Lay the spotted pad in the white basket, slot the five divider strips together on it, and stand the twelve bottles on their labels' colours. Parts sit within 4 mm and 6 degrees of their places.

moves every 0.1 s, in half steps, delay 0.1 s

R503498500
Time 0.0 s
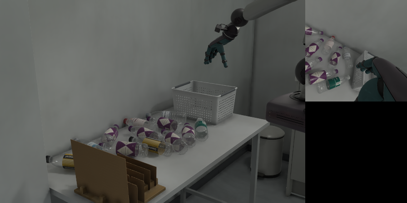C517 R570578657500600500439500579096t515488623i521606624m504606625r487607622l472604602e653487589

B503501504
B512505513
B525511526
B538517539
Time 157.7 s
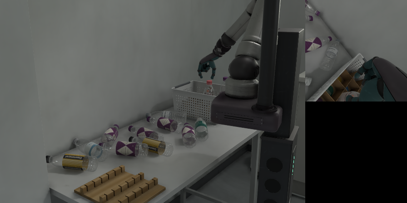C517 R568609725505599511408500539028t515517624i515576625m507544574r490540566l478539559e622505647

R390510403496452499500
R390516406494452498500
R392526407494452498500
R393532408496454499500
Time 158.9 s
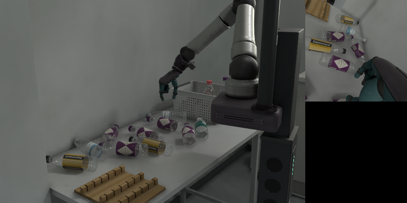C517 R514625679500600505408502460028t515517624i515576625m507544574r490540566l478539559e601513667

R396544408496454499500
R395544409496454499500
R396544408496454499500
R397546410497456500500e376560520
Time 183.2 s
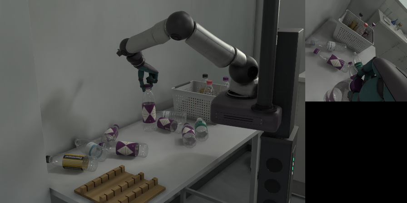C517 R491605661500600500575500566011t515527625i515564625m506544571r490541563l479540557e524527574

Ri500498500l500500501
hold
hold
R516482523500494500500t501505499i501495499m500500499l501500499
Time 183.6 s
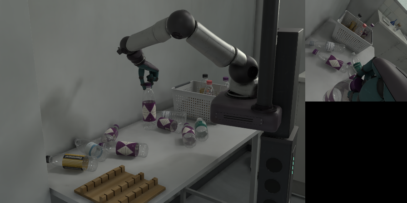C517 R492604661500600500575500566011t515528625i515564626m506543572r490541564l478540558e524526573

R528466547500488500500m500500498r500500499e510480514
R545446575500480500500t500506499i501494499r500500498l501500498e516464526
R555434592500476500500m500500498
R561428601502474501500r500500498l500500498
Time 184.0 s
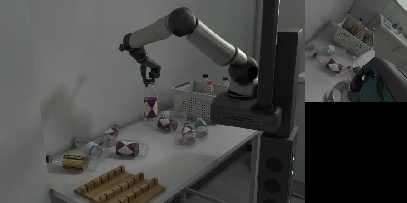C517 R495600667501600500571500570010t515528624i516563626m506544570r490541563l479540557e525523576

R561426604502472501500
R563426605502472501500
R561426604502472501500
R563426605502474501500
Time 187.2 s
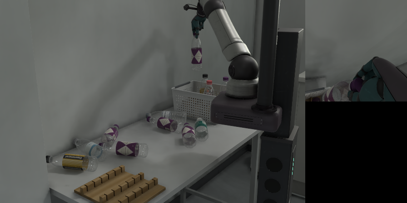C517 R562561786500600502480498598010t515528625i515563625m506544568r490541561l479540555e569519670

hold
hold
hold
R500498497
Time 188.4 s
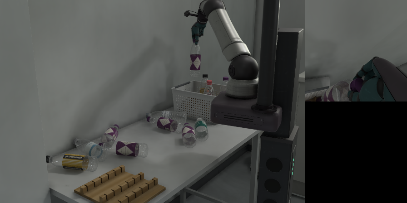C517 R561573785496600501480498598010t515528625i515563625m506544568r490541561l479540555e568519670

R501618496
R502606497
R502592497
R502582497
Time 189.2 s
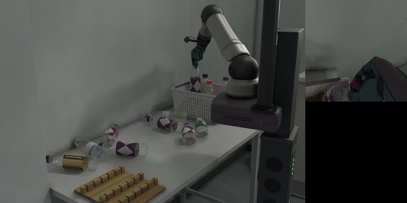C517 R561608785496600501480499598010t515528625i515563625m506544568r490541561l479540555e567526675

R502564497
R502546497t500504499i500496499
R502526497t500501500i500499500
Rt500499500i500501500
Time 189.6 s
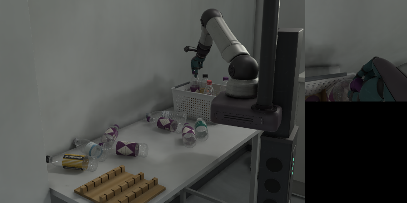C517 R561620785496600501480499598010t515528625i515563625m506544568r490541561l479540555e568530678

Rt500497500i500503500
Rt500495500i500505500
Rt500490500i500512500m500500502r500500502l500500502
Rt500493500i500509500m500499503r500499503l500499502
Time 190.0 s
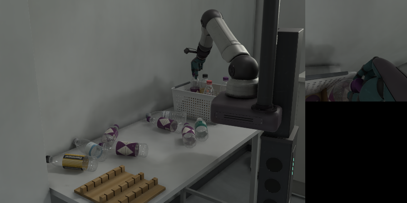C517 R561621785496600501480498598015t515525625i515566626m506544568r490541561l479540555e568531679

Rm500500505l501499503
Rr500500502l500500502
Rr500500502l500500502
Rt500501500m500500501r500500502
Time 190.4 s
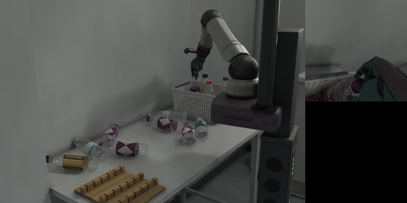C517 R561621785496600501480498598026t515518625i515575626m506543573r490540564l479539558e568531679

Rm500500501
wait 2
R500468497t500498500i500501500
R495440494
R472422473499504502500
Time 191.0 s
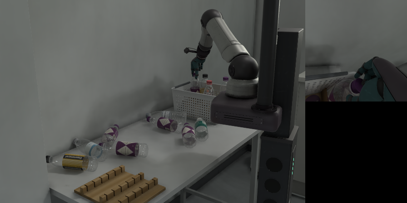C517 R561619785496600501480499598026t515518625i515576626m506543574r490540566l478539559e568531679

R445432449500508503500
R418456425499512504500
R402478414499514504500
R396492408499514504500
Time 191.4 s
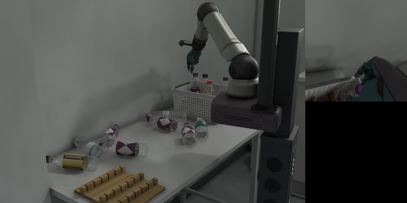C517 R552609777494600501484498599027t515517625i515576626m506543574r490540566l478539559e562522671

R395498407499516504500e414474420
R396498405498516506500e412480416
R396498405498516506500
R395502407498516506500
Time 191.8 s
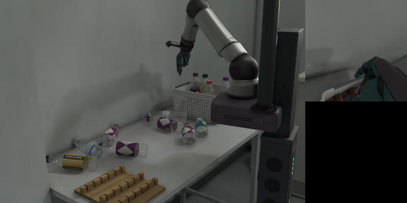C517 R534609762491600501493498600027t515517625i515576626m506543574r490540566l478539559e549517658

R396510408499516504500
R399528410499516504500
R403546415499516504500
R414570425500518507500
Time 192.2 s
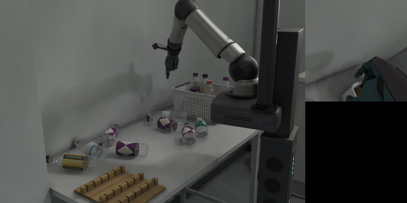C517 R516612747488599502503499600027t515517625i515576626m506543574r490540566l478539559e535517643

R425592433500518507500
R438608442500516507500
R445616449499516504500
R451622458499514504500
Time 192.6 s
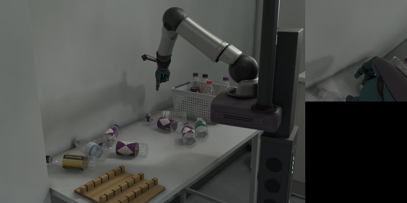C517 R503627736485599503513499599028t515517625i515576626m506543574r490540566l478539559e522526634

R457624467499510504500
R468612480499506504500
R480594491499504502500
R488558496
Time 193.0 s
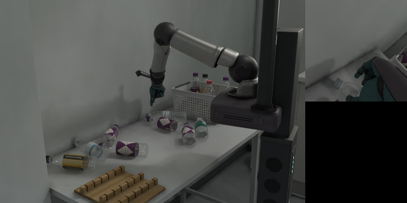C517 R496646731483598503518500598028t515517625i515576626m506543574r490540566l478539559e513540632

hold
hold
R503500500
hold
hold
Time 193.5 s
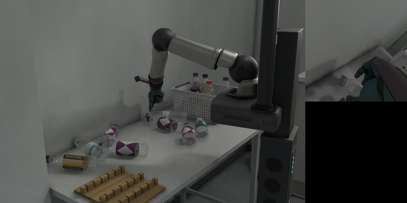C517 R495652731483599503519500598028t515517625i515576626m506543574r490540566l478539559e511547633

hold
hold
R503498502
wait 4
R501518513500502500500t500501500i500499500
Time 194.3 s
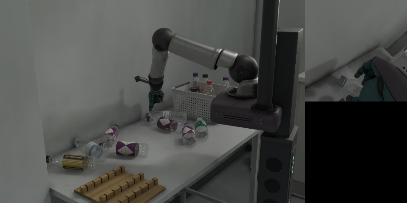C517 R495652731483599503519500598028t515517625i515576626m506543574r490540566l478539559e511547633

R500534524500504500500t500502500
R498552530t500507499i500494499m500500499r500500499
R495554528502504501500t500501500i500499500m500501500r500500501
R495554518t500505499i500495499m500500499r500501500
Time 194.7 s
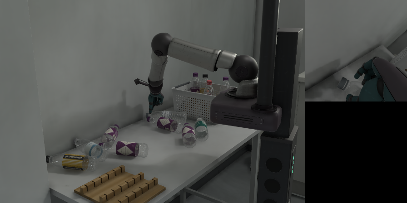C517 R495658735484599503521500598022t515521624i515573625m506543574r490540565l478539559e510552635

R495548511t500499500i500501500m500500501r500500501
R498534503
hold
hold
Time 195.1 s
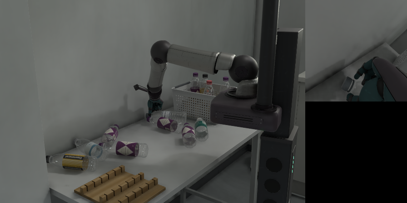C517 R494665737483598504522500598022t515521624i515573625m506543574r490540566l478539559e509560638

Rt500505500i499496500
hold
Ri500496500
Rt500504500i500495500
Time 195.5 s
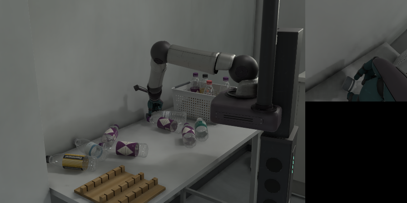C517 R494666737483598504522500598017t515525624i515570625m506543574r490540566l478539559e509561638

hold
Rt500504500i500496500
Rt500504500i500495500
Rt500499500
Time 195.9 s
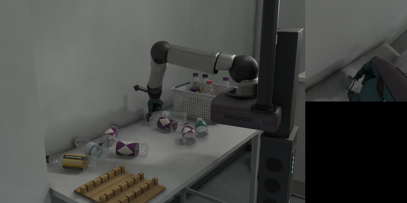C517 R494666737483598504522500598012t515528624i515566625m506543574r490540566l478539559e509561638

Rt500503499i500497499
Rt500508498i501494498m500500498r500501498l501501499
Rt501513497i502491497m500500497r500500497l501501497
hold
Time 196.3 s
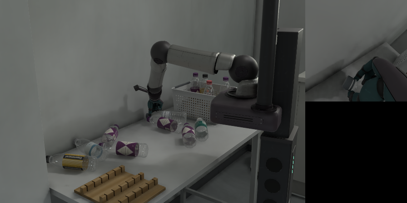C517 R494666737483598504522500598011t515529624i515564625m506544574r490540565l479539559e509561638

Rt501508498i501493498m500500497r500500497
Rt501504499i500496499m500500497r500500497l500500498
Rm500500497l500500498
Rm500500497r500501497
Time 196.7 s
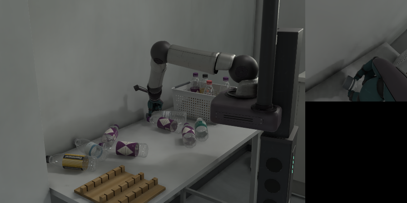C517 R494666737483598504522500598010t515529624i515565625m506544570r490540562l479540555e509561638

Rm500500497l500501499
hold
hold
R511468498498500499500i500497499m500500501
R522438496r499500501e506450487
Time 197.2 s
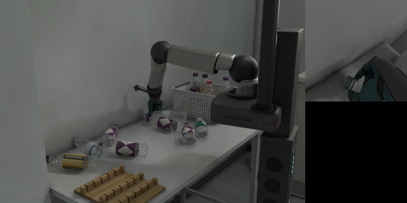C517 R494666737483598504522500598011t515529624i515565625m507544566r491541559l479541554e509561638

R537404492500500497500l500499501e513422482
R548392487499500494500t500504499
R559388485497500493500t500503500i500497500m500500501
R566390485497500490500t500502500i500498500r500500501l501500501
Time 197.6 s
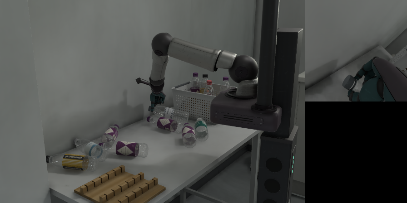C517 R498653736484599504522500598011t515529624i515565625m507544567r490541560l478540555e511550635

R572392484498500489500m500500502
R573394483496500488500r500500502l501500501
R568390484496500488500m500500502l500500501
R561386486496500488500t500501500m500500502
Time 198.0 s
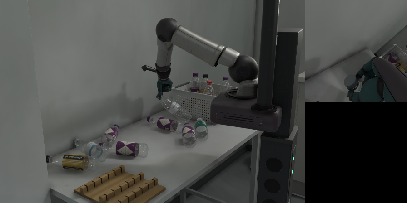C517 R510635733490599503522500598011t515529625i515566625m507544569r490541561l479540556e516535631

R551380490498500489500i500498500r500500501l500499501
R546380491498500489500
R540390492497500490500t500502499r500500501
R535408492m500500501l501500501
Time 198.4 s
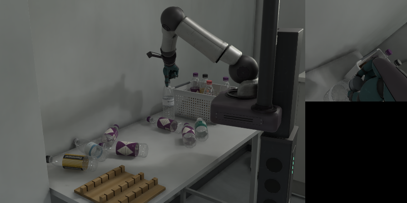C517 R519616731496600501522500598011t515528625i515566626m507543571r490541563l478539557e521524624

R522440496499500494500
R511470498500500497500t500501500
R503490500
hold
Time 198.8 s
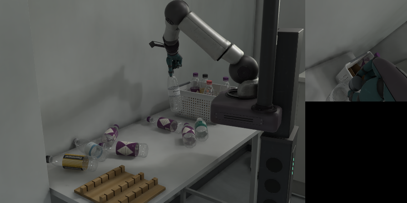C517 R523604730500600500521500598011t515528624i515566626m507543571r490541564l479539558e524519620

hold
Ri500499499
R503494500t500503499i500497499
R503466500500498500500t501505499i501496499m499500499r500500499l500500499e504492491
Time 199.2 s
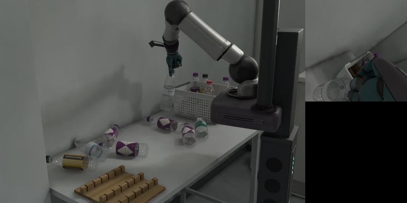C517 R523604730500600500522500598011t515528625i515566626m507543572r490541564l479539558e524519620

R503432500500496500500m500500498r500500498l500501498
R501394498500492500500t500504499
R503370500500490500500i500496499m500500498r500500498
R503356500502490501500l500500499
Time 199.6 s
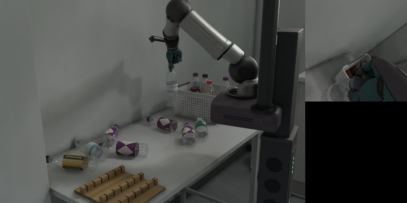C517 R523595730500600500520500598010t516529624i515565625m507543570r490541562l479540556e526516618

R506354502502490501500
R523362509500488500500
R546374522500488500500e552460510
R580410539500488500500
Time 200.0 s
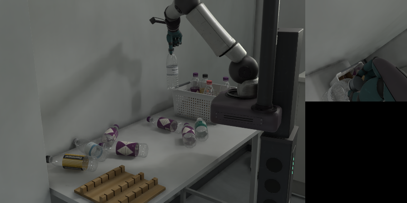C517 R524572730500600501513499599010t515529624i515565625m506543569r490541561l478540555e535507615

R606446555502488501500
R624478563500488500500
R631494567503488500500
R634500567503490500500
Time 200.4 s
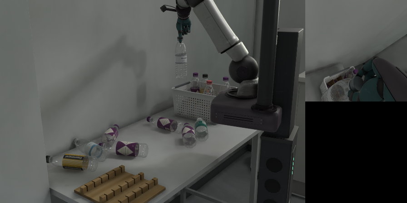C517 R538560738500600501506499600010t515529624i515565625m506543569r490541561l478540555e544501622

R632500566503490500500
R634500567502490501500
R634500567502490501500e551508580
R634500567502490501500
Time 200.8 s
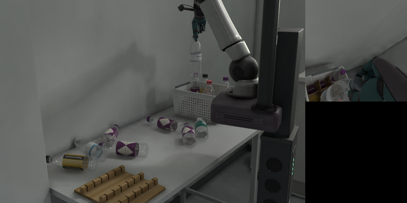C517 R560560749500600502500498600010t515529624i515565625m506543569r490541561l478540555e554499633

R629502564503490500500
R616502557503490500500
R595500545
R561498528500496500500
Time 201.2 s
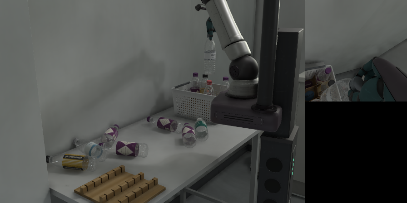C517 R581561760500600502494498600010t515529624i515565625m506543569r490541561l478540555e563502647

R531498512
hold
R502498497
hold
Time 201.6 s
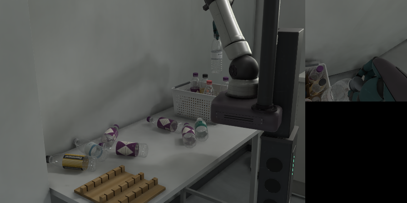C517 R589561764500600502493498600010t515529624i515565625m506543569r490541561l478540555e567504652

R502498497502500501500
hold
hold
hold
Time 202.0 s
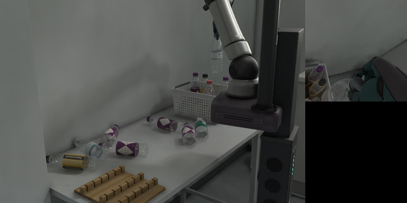C517 R589561764500600502493497600010t515529624i515565625m506543569r490541561l478540555e567504652

hold
R500498497
R499498494
hold
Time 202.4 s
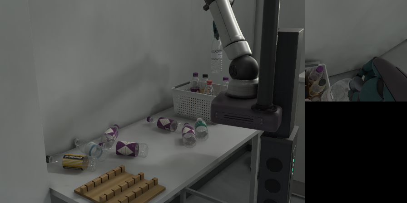C517 R589561764499600503493497600010t515529624i515565625m506543569r490541561l478540555e567504652

hold
hold
hold
hold
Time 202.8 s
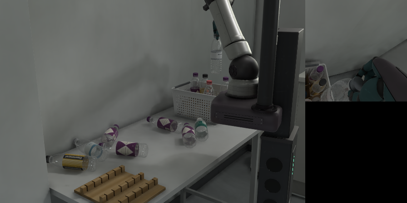C517 R589561764499600503493497600010t515529624i515565625m506543569r490541561l478540555e567503652

hold
hold
hold
hold
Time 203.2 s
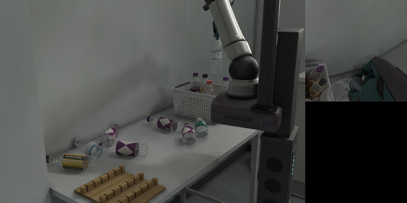C517 R589561764499600503493497600010t515529624i515565625m506543569r490541561l478540555e567503652

hold
hold
hold
R501524496500500503500
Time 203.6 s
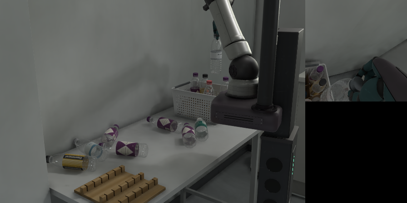C517 R589561764499600503493497600010t515529624i515565625m506543569r490541561l478540555e567503652

R500552493501500506500
R500588493
R501610496
R502624497e499518526
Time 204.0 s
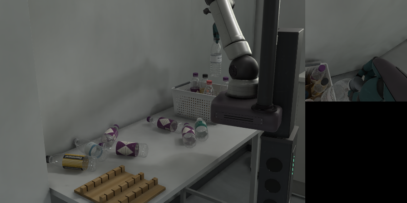C517 R589568764497600503493497600010t515529624i515565625m506543569r490541561l478540555e567504652

R502628497502500501500e500524532
R502620497e501524533
R502608497
R500592497
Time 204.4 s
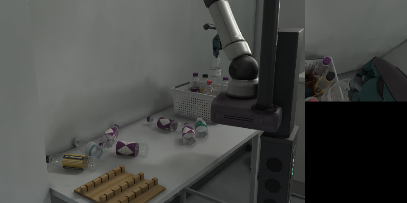C517 R589588764497600503492497600010t515529624i515565625m506543569r490541561l478540555e568507657

R501584496
R501584496
R502586497
R501588498
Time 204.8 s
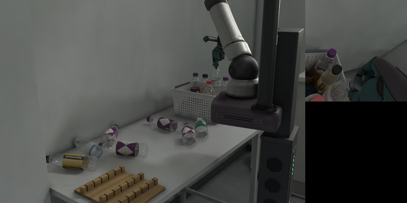C517 R589604764497600503493496600010t515529624i515565625m506543569r490541561l478540555e570510662

R501580498
R500564497
R501546496t500503499i501497499
R501526496t500501500i500499500
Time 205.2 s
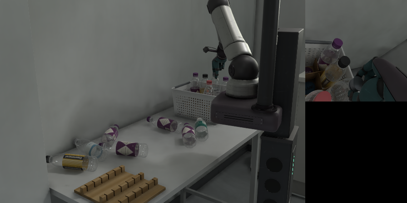C517 R589618764497600503492496600010t515529624i515565625m506543569r490541561l478540555e573515668

Rt500499500i500501500
Rt500497500i500503500
Rt500495500i500505500
Rt500491500i500509500m500500502r500500502l500500502
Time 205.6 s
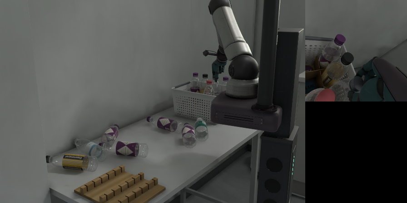C517 R589621764497600504493496600012t515528624i515566625m506543569r490541561l478540555e575516669

Ri500507500r500499503l501499503
R501498498m500500504r500499504
Rm500500504r500500502l501499502
Rr500500502l500500502
